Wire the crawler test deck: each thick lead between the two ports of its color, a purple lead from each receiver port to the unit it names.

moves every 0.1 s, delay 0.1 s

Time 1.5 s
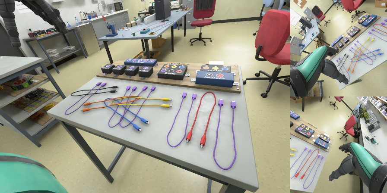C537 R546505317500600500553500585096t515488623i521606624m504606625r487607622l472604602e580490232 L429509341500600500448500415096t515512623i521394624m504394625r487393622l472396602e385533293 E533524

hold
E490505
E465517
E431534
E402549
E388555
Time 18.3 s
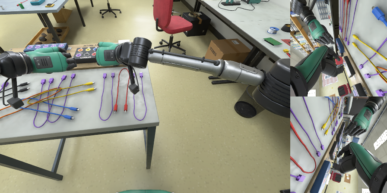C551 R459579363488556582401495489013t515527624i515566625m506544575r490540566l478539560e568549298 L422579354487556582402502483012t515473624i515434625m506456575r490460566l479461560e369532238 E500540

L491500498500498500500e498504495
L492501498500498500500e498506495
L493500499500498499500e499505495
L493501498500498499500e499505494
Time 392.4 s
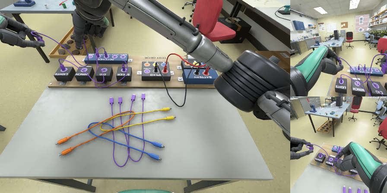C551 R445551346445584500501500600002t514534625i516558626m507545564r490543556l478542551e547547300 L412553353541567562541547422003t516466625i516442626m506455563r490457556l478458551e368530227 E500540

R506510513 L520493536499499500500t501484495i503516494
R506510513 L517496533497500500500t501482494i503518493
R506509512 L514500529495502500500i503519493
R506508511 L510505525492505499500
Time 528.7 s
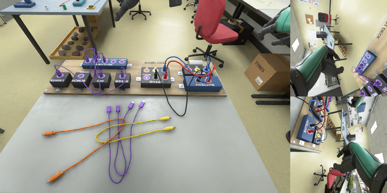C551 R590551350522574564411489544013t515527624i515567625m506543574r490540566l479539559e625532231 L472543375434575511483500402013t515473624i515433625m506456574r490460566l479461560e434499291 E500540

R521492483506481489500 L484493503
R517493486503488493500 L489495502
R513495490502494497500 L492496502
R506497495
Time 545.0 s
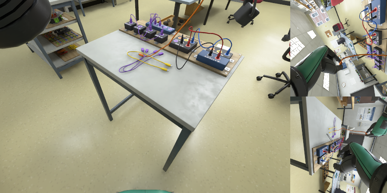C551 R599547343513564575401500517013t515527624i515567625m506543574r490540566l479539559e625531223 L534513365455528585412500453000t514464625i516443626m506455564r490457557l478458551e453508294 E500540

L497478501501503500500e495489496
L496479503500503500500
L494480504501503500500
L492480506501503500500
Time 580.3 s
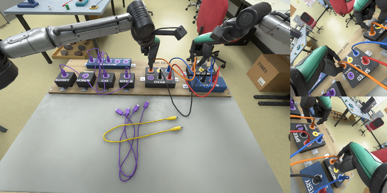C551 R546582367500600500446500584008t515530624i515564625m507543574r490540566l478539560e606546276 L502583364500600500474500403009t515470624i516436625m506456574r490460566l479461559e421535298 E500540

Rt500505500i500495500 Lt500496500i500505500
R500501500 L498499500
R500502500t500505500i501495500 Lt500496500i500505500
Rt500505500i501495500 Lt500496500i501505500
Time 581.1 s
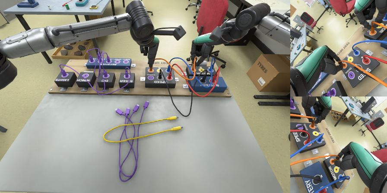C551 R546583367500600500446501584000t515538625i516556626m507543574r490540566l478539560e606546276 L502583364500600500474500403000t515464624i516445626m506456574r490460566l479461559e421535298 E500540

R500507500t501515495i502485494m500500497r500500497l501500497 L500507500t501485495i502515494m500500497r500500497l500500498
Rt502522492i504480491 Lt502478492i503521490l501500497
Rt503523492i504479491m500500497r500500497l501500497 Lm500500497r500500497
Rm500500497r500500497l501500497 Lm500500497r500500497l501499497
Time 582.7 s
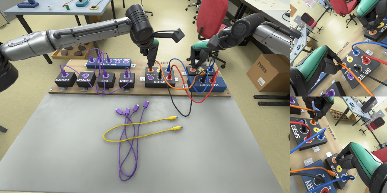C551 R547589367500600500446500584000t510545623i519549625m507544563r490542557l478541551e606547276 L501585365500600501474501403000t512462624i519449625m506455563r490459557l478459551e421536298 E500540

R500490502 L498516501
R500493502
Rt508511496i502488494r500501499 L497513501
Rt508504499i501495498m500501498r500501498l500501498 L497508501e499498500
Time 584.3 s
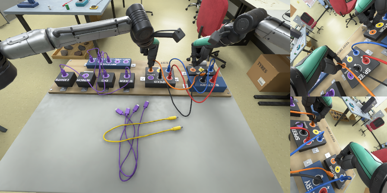C551 R546586367500600500446500584000t509546621i520546624m507543572r490541565l479539558e606546276 L502585364500600500474500403000t512462624i519450625m506455563r490458556l478458551e421535298 E500540

Rt503499500i501502501m500501498r500500498
Ri502502501l500500498 Lr500499499
R500498500t503495501i501505502l500500499 L498503501t505486495i501512494m500500502r500500501l500500501
R500496498500500499500t502487502i500512503m500500502r500500502l501500501 L499502500t504499499i499498499m500500506r500501502l500501503
R500495495501500498500t502481502i499519503m500500504l500500502 L500501500t503509500i497487500m500501510r500503507l500501505
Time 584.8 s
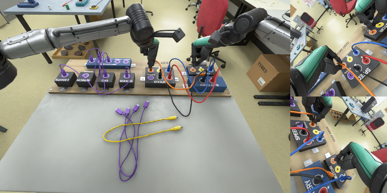C551 R546585367500600500446501584000t510545621i521548625m507544570r490541563l478539556e606546276 L501585364500600500474500403000t512462624i520449625m506455564r490458557l478459552e421535298 E500540

R501495493502500496500i498518502 L500500500t503511501i497484501m500502508r500502508l500501504
R503496491504501495500t501491501i498514501r500500502l500500502 L500498500t502511501i497484501m500500505
R504497490504501494500i499507499 L500496500t501505500i498493500m500500502l500500502
R505500489504501493500t502500500i499504498 L497491499t500501500i499499500r500499502
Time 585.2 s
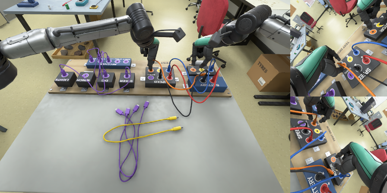C551 R548584364506600504446500584011t512528623i519563628m507544574r490541565l478539559e608545274 L502584364500600500474500403014t515473624i516432626m506457573r490460565l478460556e421535297 E500540

R505502490504501493500t502501501i499502498 L493485499i499502500l500500502
R506503491504501493500i498501499 L487476500
R505503491504501493500 L483469500t500499500l501501502
R505502491504501494500i498499499 L478467499
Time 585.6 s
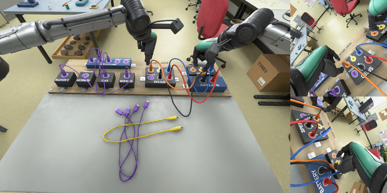C551 R550584360515598509447500585012t514528624i517566626m507544574r490541566l479539560e610544271 L498577364500600500474500403014t515473624i515433625m506457574r490459566l478460558e419533297 E500540

R504502491503500496500 L478469499e485485494
R504502493501500498500t501501500i498499499 L482476499
R503502495500500499500i499500500 L487482500
L493491500
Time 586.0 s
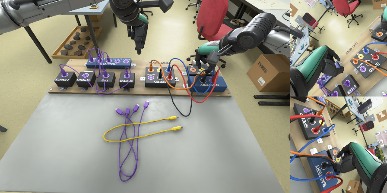C551 R552585357520597512448500585011t514529624i515564625m507544574r490541566l479539560e612544268 L491566364500600500474500403013t515473624i515433625m506457574r490459566l479461560e413527294 E500540

R501501499
hold
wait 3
R500499500
R500498499
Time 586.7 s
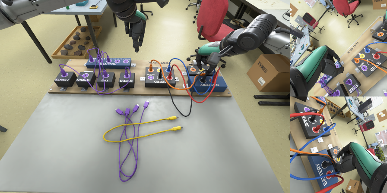C551 R552585357520597512448500585010t514529624i515565626m507544574r490541566l479539560e613544267 L489565364500600500474500403013t515473624i515433625m506457574r490459566l479461560e412527294 E500540

L501500499
hold
hold
hold
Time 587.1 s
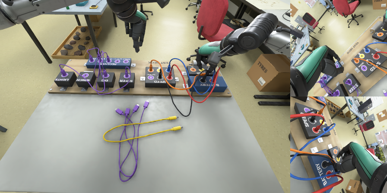C551 R552585357520597512448500585010t514529624i515565626m507544574r490541566l479539560e613544267 L489565364500600500474500403013t515473624i515433625m506457574r490459566l479461560e412527294 E500540

R500503500
R499506499
R499508499 L500500500
R499506500
R499504502
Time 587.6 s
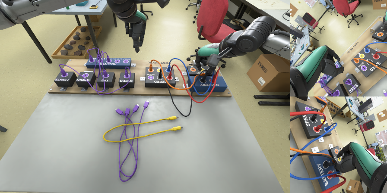C551 R552587357520597512448500585010t514529624i515565626m507544574r490541566l479539560e613544267 L489565364500600500474500403013t515473624i515433625m506457574r490459566l479461560e412527294 E500540

R498504504
R498505505t501501500
R498507505
R499508504t502504500
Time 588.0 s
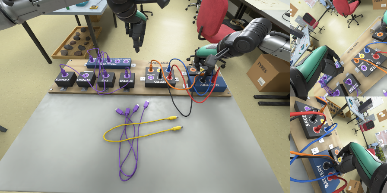C551 R552587358521597512448500585013t513526625i515565626m507544574r490541566l479539560e612545269 L489565364500600500474500403013t515473624i515433625m506457574r490459566l479461560e412527294 E500540

R499509504
R500510504500500500500t504506500
R500510504t504506499
hold
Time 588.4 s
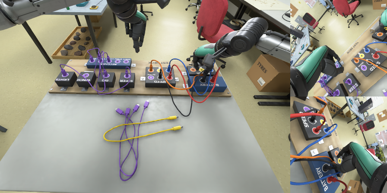C551 R551588359521597512448501585010t513529625i515565626m507544574r490541566l479539560e611546270 L490565364500600500474500403013t515473624i515433625m506457574r490459566l479461560e412527294 E500540

Rt503502499
hold
hold
R500504500t503502500
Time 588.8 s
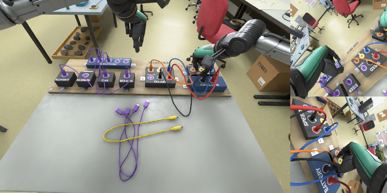C551 R551589360521597512448500585010t514529624i515565626m507544574r490541566l479539560e611546270 L489565364500600500474500403013t515473624i515433625m506457574r490459566l479461560e412527294 E500540

hold
Rt504502500
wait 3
R501501500
R501499500
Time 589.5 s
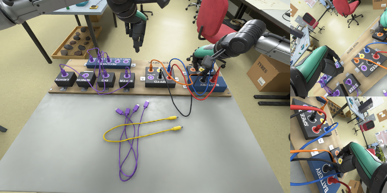C551 R551589360521597512448500585010t514529624i515565626m507544574r490541566l479539560e611546270 L489565364500600500474500403013t515473624i515433625m506457574r490459566l479461560e412527294 E500540

R502499500
R502499500t503500501
R501500502
R500500504t501499501
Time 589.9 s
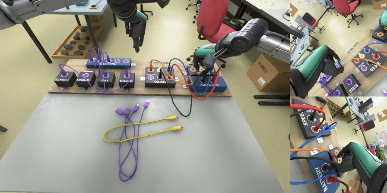C551 R551588359521597512448500585009t518531624i515565626m507544574r490541566l479539560e611545269 L489565364500600500474500403013t515473624i515433625m506457574r490459566l479461560e412527294 E500540

R499501506t500499500
R499501507t499501500e497496505
R499502507t498502499e497496505
R500502507t497505499e498499503
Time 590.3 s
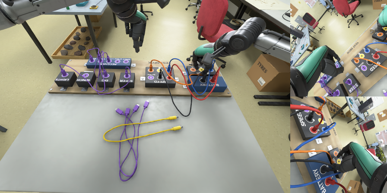C551 R551588362521597512448501585014t519525626i515565626m507544574r490541566l479539560e610545271 L489565364500600500474500403013t515473624i515433625m506457574r490459566l479461560e412527294 E500540

R500503504t496507498
R500503502t496509498
Rt496510498
Rt498508498
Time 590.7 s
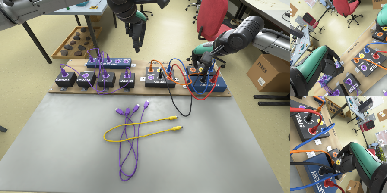C551 R550588362521597512448501585012t514527624i515565626m507544574r490541566l479539560e610545272 L489565364500600500474500403013t515473624i515433625m506457574r490459566l479461560e412527294 E500540

hold
Rt501505499
hold
Rt503502500
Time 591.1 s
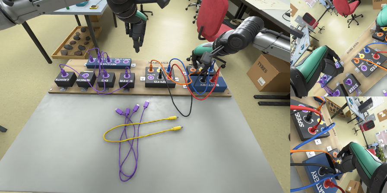C551 R550588362521597512448500585008t512532623i515565626m507544574r490541566l479539560e610545272 L489565364500600500474500403013t515473624i515433625m506457574r490459566l479461560e412527294 E500540

R500502502t503501500
R500502503
R499502504t503500501
R499501504t504501501
R500500503t504501501
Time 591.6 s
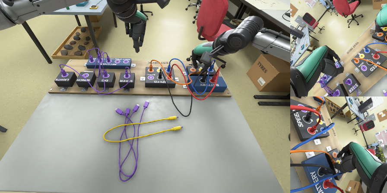C551 R550588363521597512448500585009t514530624i515565626m507544574r490541566l479539560e609545272 L489565364500600500474500403013t515473624i515433625m506457574r490459566l479461560e412527294 E500540

R500498502500501500500
R501496500500507500500
R501494498501513501500t502502499
R502495496501519501500t500500499
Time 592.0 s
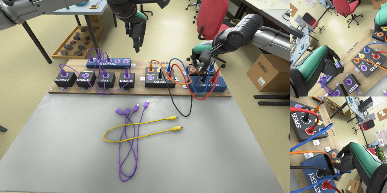C551 R550587363522597511451501587009t517530625i515565626m507544574r490541566l479539560e609545273 L489565364500600500474500403013t515473624i515433625m506457574r490459566l479461560e412527294 E500540

R503498494501522500500t498498500
R503501495500521500500t498498500
R503502496500518500500
R502501498500511500500
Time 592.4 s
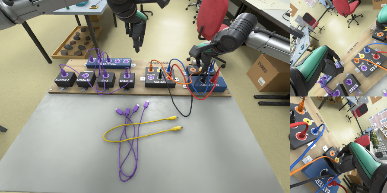C551 R552586361523597506476499597010t516530624i515565626m507544574r490541566l479539560e608545274 L489565364500600500474500403013t515473624i515433625m506457574r490459566l479461560e412527294 E500540

hold
hold
hold
R500500501500493500500
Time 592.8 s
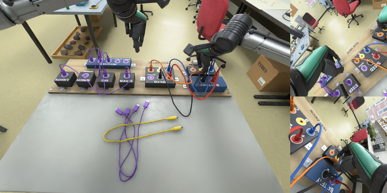C551 R552587361524597504486499599010t515529624i515565626m507544574r490541566l479539560e607546275 L489565364500600500474500403013t515473624i515433625m506457574r490459566l479461560e412527294 E500540

R500501502499486499500
R501502502499484499500
R501503501500487500500
R500505500500492500500
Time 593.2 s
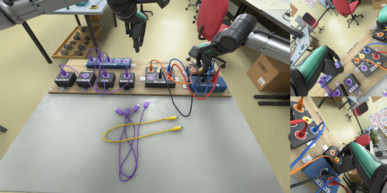C551 R552587362524597506472500596010t515529624i515565626m507544574r490541566l479539560e608545274 L489565364500600500474500403013t515473624i515433625m506457574r490459566l479461560e412527294 E500540

R500506499
R500506499
R500505499
R500503500
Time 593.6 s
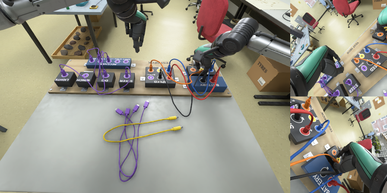C551 R552589362523597508465501594010t515529624i515565626m507544574r490541566l479539560e609546272 L489565364500600500474500403013t515473624i515433625m506457574r490459566l479461560e412527294 E500540

R500502500
hold
hold
R500502499501500501500t500505500i501495500
R500502498503500501500
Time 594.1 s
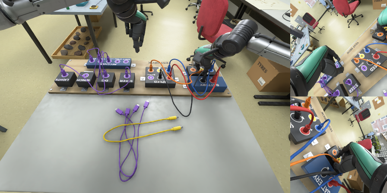C551 R552590362523597509465500594010t515529624i515564625m507544574r490541566l479539560e609546272 L489565364500600500474500403013t515473624i515433625m506457574r490459566l479461560e412527294 E500540

R500502498504500502500i501494500
R501502498504500502500t500504500i501493500
R501502498t500504500i501493500
R501503498502500501500t500504500i501492499
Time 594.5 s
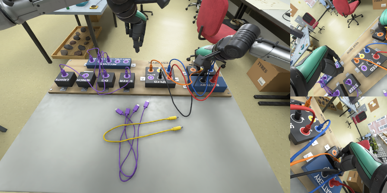C551 R552590362520597514465494593002t515535624i516560627m507544574r490541566l479539560e610547270 L489565364500600500474500403013t515473624i515433625m506457574r490459566l479461560e412527294 E500540

Rt500501500i501494499
Rt500508497i502487496m500499499r500500499l500500499
Rt501515495i503481493m500500497r500500497l501500497
Rt502519493i504478491
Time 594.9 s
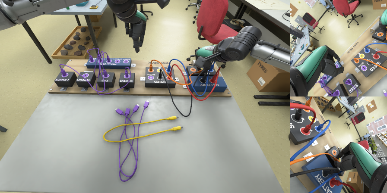C551 R552590362520597516465492593000t515536624i516558627m507544574r490541566l479539559e611547269 L489565364500600500474500403013t515473624i515433625m506457574r490459566l479461560e412527294 E500540

Rm500500497r500500497
Rm500500497r500500497l501500498
Rm500500497l500500498
R501501499m500500497r499500497l500500498
R501499499m500500497r499500497l500500498
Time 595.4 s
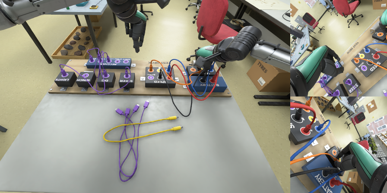C551 R552590361520597516465492593000t515536624i516556626m507544569r491540561l479539555e611547269 L489565364500600500474500403013t515473624i515433625m506457574r490459566l479461560e412527294 E500540

R501497500
R500495500t501515495i503482493m500500497r500501497l500501498
R500495500t501510497i502487496m500500497l500501498
Rt501508498i502489497
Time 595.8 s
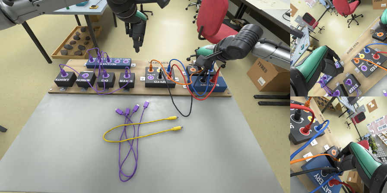C551 R552589361520597515465492593000t515536624i516556626m507544565r490541558l479540553e611546269 L489565364500600500474500403013t515473624i515433625m506457574r490459566l479461560e412527294 E500540

R500498500m500501498r500501499l500501499
Rt501510497m500501499r500502499
Ri502489496
hold
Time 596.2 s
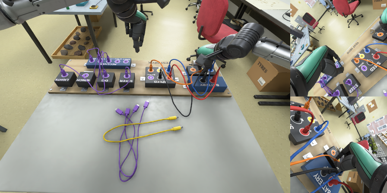C551 R552588361520597515465492593001t515535625i516556627m507545563r490542556l478541551e611546269 L489565364500600500474500403013t515473624i515433625m506457574r490459566l479461560e412527294 E500540

R500501502e499497502
R501502504501500499500t501509498i501490497m500500501r500500501l501500501
R502503505
R501505504500501497500m500499502
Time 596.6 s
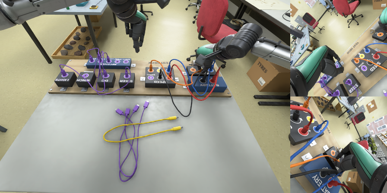C551 R553589363521597516465492593001t515535625i517556626m507545563r490543557l478541552e611546270 L489565364500600500474500403013t515473624i515433625m506457574r490459566l479461560e412527294 E500540

R499505502501501494500r500499501
R498504500502501490500l500500501
R497505499503501486500t502511497i502489497
R497506499504501484500t502512497i502488496m500501499r499501499l500500499
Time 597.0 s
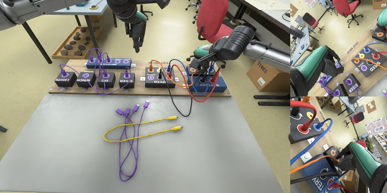C551 R553590363530594518465493594000t514535625i516556627m507544565r490542558l479541553e609546272 L489565364500600500474500403013t515473624i515433625m506457574r490459566l479461560e412527294 E500540

R497506499505501483500t502513496i502486495
R497506499505501483500t503514495i502485494m500501498r500501498
R498506498505501484500t503516495i502484494l500501499
R498506498505501485500i502483494
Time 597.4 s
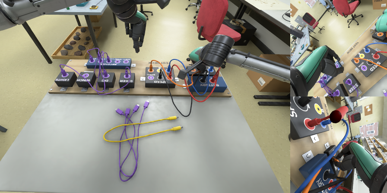C551 R552590363550583524465494594000t513535625i517555626m507545564r490543557l478541552e605548276 L489565364500600500474500403013t515473624i515433625m506457574r490459566l479461560e412527294 E500540

R498506498504501486500
R498505499503501488500t504515495e491501509
R499504499502501492500
hold
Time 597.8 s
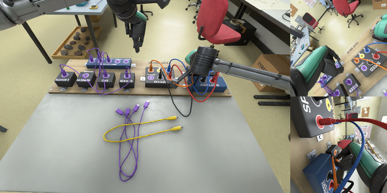C551 R552590363564572528465494594000t512536625i516556627m507545563r490543556l478542551e602549280 L489565364500600500474500403013t515473624i515433625m506457574r490459566l479461560e412527294 E500540

hold
hold
R501504500501500500500t505512497i502486495
R501504499502500501500t505510498i502488496
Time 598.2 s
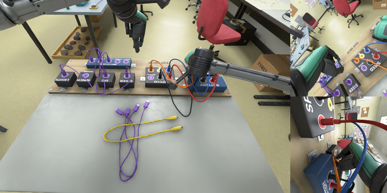C551 R552590363565570528466494594000t512536624i516556627m507545563r490543556l478542551e601549280 L489565364500600500474500403013t515473624i515433625m506457574r490459566l479461560e412527294 E500540

R502504499503500501500t506508498i502490497m500500501
R501504498504500502500i501491497m500499502r500499501l501499501
R501504499504500502500t505507498i501492497m500499503r500499503l501499502
R501504499503500501500i501492498m500499503l501499503
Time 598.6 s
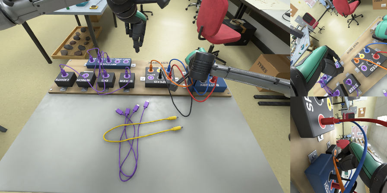C551 R552591363564570532466489593000t512535625i516556627m507545564r490542557l478541551e602549279 L489565364500600500474500403013t515473624i515433625m506457574r490459566l479461560e412527294 E500540

R501504499502500500500t505506499i501493498m500499503r500499503l500499503
Rm500500503r500499503
Rl500499502
Ri501495499m500500502
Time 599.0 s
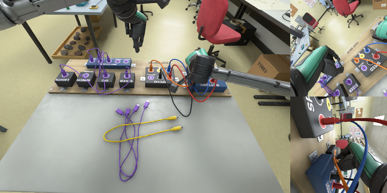C551 R552590363563569534466486593000t512534625i516555626m507544568r490541561l478540555e603550278 L489565364500600500474500403013t515473624i515433625m506457574r490459566l479461560e412527294 E500540

Rr500500501
Rl501500501
Rt505506499m500500501r500500501
hold
Rt506510497i502489496
Rt506516495i502483494m500500498r500500499l500500499
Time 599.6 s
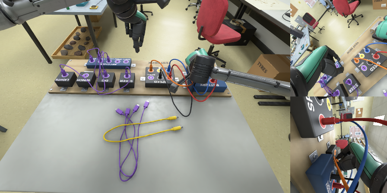C551 R552590363563569534466486593000t512535625i516556627m507544570r490541562l479540556e603550279 L489565364500600500474500403013t515473624i515433625m506457574r490459566l479461560e412527294 E500540

Rt507521493i504479492m500500497r500500497l500500498
R500503500
Rm500500497r500500497l501501498
Rm500500497r500501497l501501498
